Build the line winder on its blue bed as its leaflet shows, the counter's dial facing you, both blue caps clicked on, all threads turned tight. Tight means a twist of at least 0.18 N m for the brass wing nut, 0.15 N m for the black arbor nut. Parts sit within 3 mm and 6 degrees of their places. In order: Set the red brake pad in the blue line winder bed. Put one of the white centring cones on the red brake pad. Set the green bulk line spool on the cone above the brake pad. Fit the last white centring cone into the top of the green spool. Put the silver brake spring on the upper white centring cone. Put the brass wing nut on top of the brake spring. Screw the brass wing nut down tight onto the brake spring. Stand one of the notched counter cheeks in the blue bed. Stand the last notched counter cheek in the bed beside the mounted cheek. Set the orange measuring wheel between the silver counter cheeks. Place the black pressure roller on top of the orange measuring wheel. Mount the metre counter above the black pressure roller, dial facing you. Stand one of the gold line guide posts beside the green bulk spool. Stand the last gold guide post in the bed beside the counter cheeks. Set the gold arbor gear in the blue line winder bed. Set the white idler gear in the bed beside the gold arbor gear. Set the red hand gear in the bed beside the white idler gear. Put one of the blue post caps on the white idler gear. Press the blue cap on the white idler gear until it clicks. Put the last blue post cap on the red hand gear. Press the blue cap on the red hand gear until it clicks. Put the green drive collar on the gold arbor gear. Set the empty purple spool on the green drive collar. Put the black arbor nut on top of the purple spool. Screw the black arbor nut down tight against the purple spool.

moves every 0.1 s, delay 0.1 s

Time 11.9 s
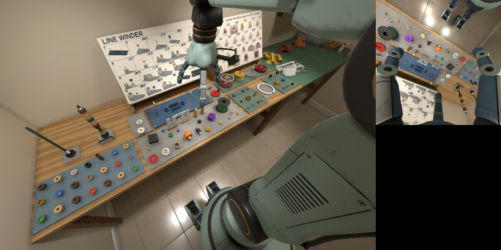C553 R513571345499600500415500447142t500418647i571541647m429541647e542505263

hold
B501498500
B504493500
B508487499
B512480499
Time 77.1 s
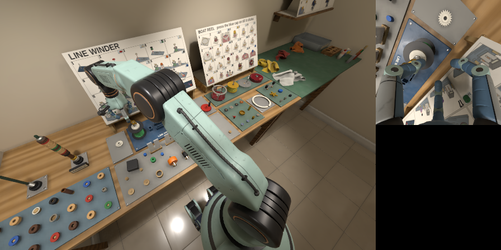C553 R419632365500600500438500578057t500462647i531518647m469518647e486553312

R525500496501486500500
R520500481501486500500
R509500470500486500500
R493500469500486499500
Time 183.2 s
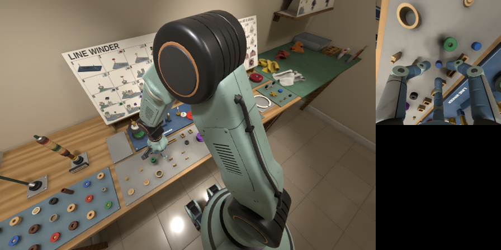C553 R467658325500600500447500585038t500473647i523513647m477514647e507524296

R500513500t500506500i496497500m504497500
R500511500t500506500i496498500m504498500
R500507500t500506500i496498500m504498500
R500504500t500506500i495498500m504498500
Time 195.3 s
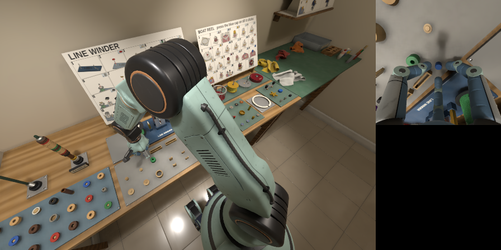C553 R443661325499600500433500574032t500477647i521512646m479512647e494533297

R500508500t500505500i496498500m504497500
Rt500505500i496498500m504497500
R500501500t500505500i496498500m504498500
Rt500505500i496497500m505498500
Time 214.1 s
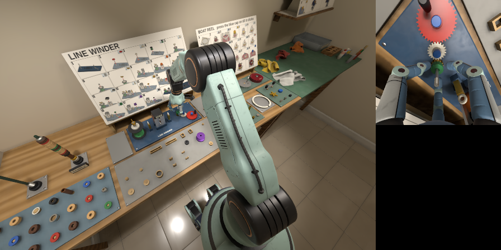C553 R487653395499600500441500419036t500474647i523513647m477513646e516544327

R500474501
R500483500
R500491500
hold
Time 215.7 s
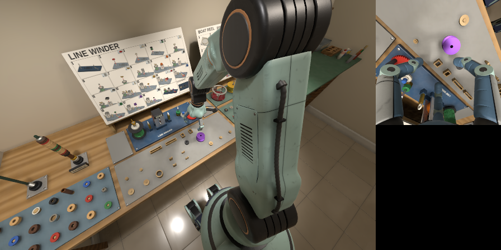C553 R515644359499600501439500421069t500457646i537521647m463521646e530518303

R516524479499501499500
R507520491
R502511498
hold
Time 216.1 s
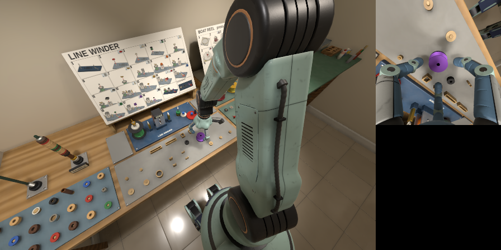C553 R521653351499600500438500421069t500457646i537521647m463521646e531518303

R500500500
hold
R500501500t500505500i496497500m504498500
R500506500
R500511500501500500500t500505500i496498500m504498500
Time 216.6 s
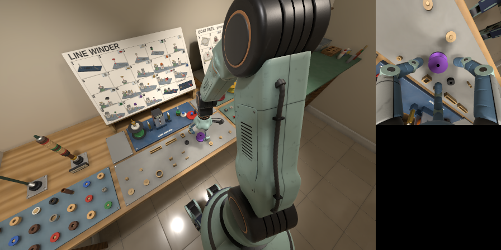C553 R521654351500600500438500421067t500458646i536521647m464521647e531519304

R500513500t500505500i495498500m504498500
R500511500t500505500i495498500m504498500
R500507500t500505500i496497500m504498500
R500503500t500505500i496497500m504498500
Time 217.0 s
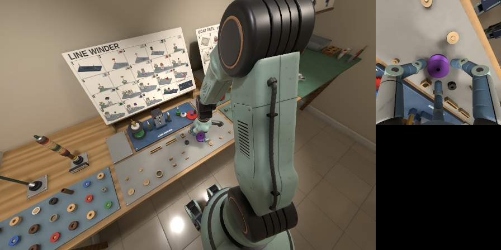C553 R521658351500600500438500421056t500464646i531518647m468518647e530521308

Rt500505500i496497500m504498500
R500501500t500505500i495498500m504498500
Rt500502500i495498500m504497500
Ri497499499m502499499
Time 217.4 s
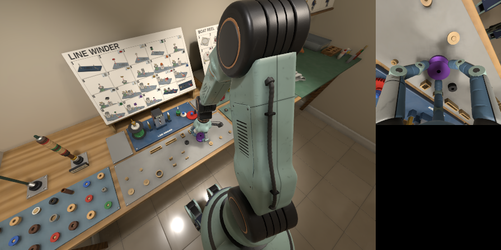C553 R521660351500600501438500421045t500471647i527515647m473516647e530522308

Rt500505498i493496497m506496498
Rt500506498i493495497m507496497
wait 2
R498486503
R494472507
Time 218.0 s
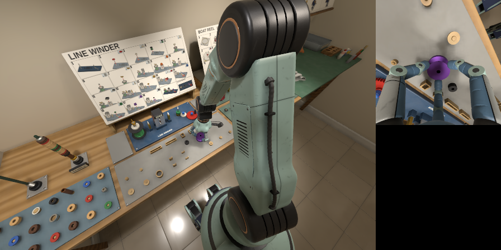C553 R521660351500600501438500421043t500471646i526515646m473515646e530522308

R486465518
R478465528
R473468535
R470472539
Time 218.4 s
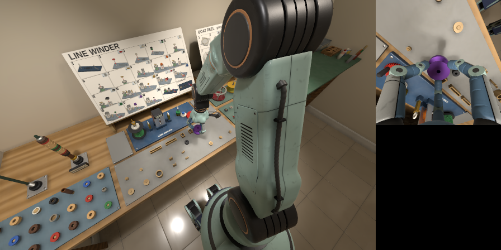C553 R515646359500600501439500421043t500471646i526515646m473515646e530518303

R469477540
R468480541
R467484542
R466487543
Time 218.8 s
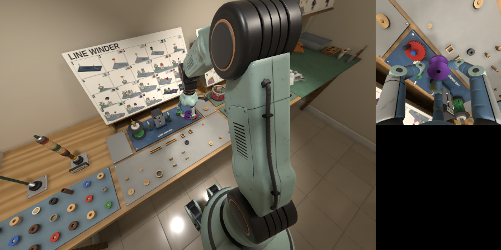C553 R502635376500600500439500421043t500471646i526515646m473515646e526523308

R469495540
R473502535
R482511523
R492515510
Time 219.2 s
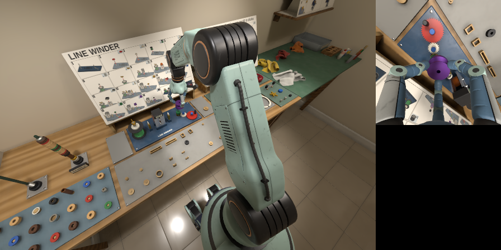C553 R489632393500600500439500421043t500471646i526514646m473515646e519534319

R498510502
R500503500
hold
hold
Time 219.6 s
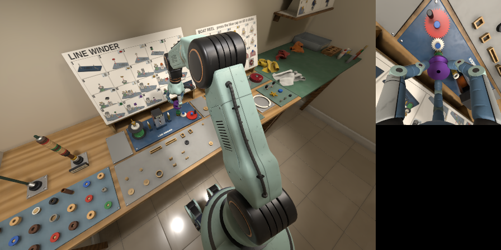C553 R487636395500600500439500421043t500471646i526515646m473515646e518538322

R500501500
R500502500
R500503500
R500504501
R500505500
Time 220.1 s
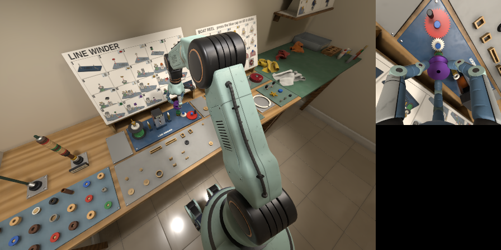C553 R487637395500600500439500421043t500471646i526515646m473515646e518538322

R500505500
R500503500
hold
hold
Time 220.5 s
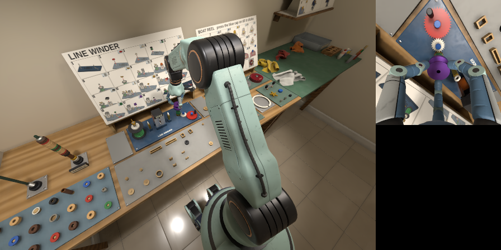C553 R487639395500600500439500421043t500471646i526514646m473515646e517539323

R500511500
R500521500
R500523500
R500517499
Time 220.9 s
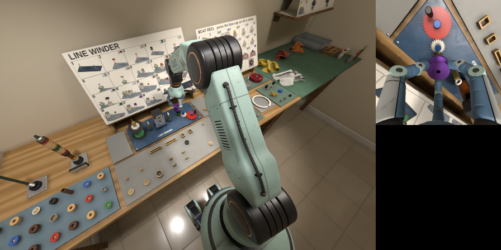C553 R487644396500600500439500421043t500471646i526514646m473515646e517540324

R500510499
hold
hold
hold
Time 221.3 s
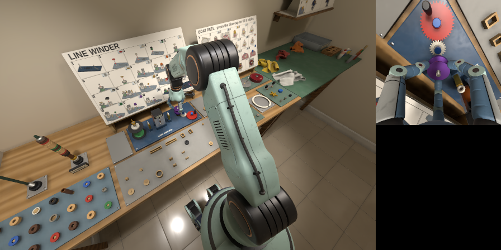C553 R487648395500600500439500421043t500471646i526514646m473515646e516542326

Rt500503499i497498499m503498499
Rt500499500i499500500m501500500
Rt500498500i502501500m498501500
Rt500496500i504502500m496502500
Rt500492500i507504500m493504500
Rm495503500
Rt500496500m498501500
Ri501501500
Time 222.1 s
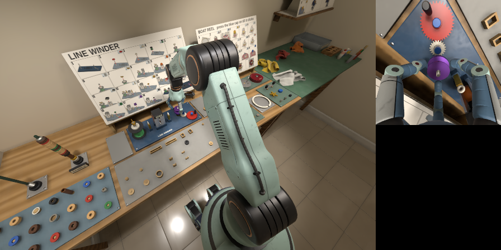C553 R487648395500600500439500421058t500463647i532518647m467519646e516542326

R500496500
R500488501
R500484501
R501485500499500500500
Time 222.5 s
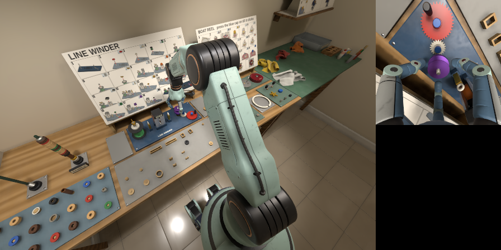C553 R487646395500600501439500421060t500462647i533519647m467519646e516541325

R500489500
R500495500
hold
hold
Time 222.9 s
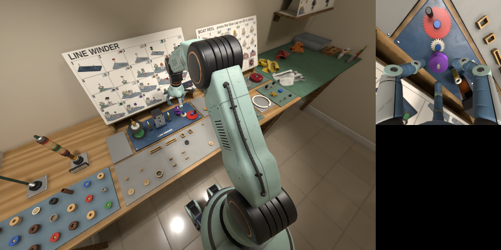C553 R487641395500600500439500421060t500462647i533519647m467519646e517540324

R503498490500499500500t500505500i495497500m504498500
R506496477500498500500
R510497461500496500500t500505500m504498500
R514502448500495500500t500502500
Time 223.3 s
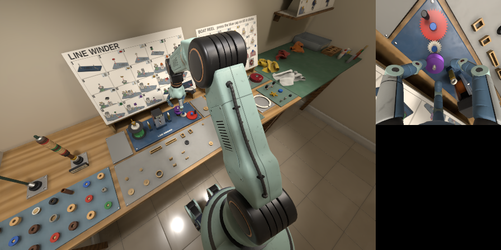C553 R488641391499600500440500420053t500466647i530517647m470517646e518536321

R516506442500495500500t500505499i493496498m506496499
R516510441500494500500t500502500i497499500m502499500
R515514443499494500500t500500501i501500500
R515518445499495500500t500498501i503501501
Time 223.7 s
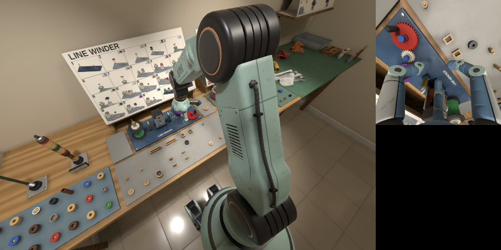C553 R494643367499600501446500416043t500470646i525514646m474515646e522523307

R513523451499495500500t500499500i502501500
R510527460499496499500
R507525476
R503520490
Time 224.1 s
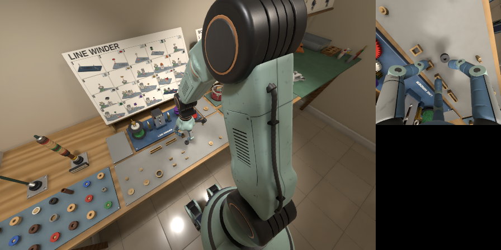C553 R500653346499600500452500412046t500469647i527515646m474515646e523519301

R501511497
R500504499
hold
hold
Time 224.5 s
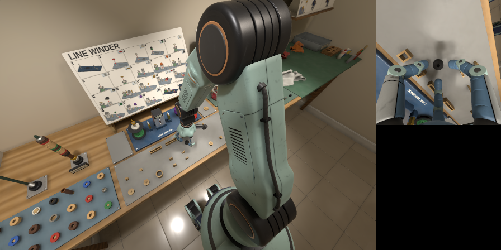C553 R501659343500600500453500412046t500469647i527516646m474515646e521521304

R500506501t500505500i496498500m504498500
R500511501
R499513500t500505500
R500511500t500505500i496498500m504498500
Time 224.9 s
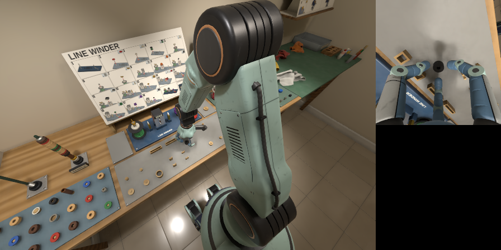C553 R501661344500600500453500412040t500472647i525514646m476514646e520523306

R500507500t500505500i496498500m504498500
R500504500t500505500i496498500
Rt500505500i496498500m504498500
Rt500505500i496498500m504498500
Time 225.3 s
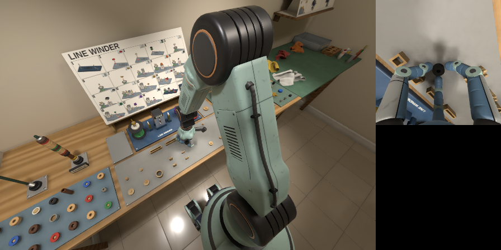C553 R500665344500600500453500412029t500479647i520512646m480512646e519525308

Rt500505500i496498500m504498500
Rt500505500i496497500m504497500
Rt500501499i499499499m501499499
Rt500504497i494496497m505496497
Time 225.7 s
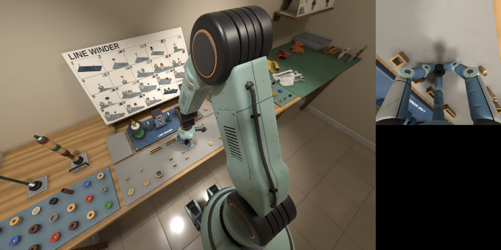C553 R500664344500600500453500412022t500483647i518511647m483510647e519525308

Rt500507496i490494495m509494495
Rt500509496i489493495m511494495
R500498500500499500500i490494495
R499486503
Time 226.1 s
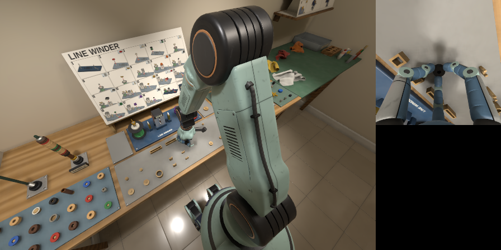C553 R501664344500600500453500412020t500483646i517510646m484509646e519525308

R498474508500498500500
R494467521500494500500
R491465534500491500500
R488467543500489500500
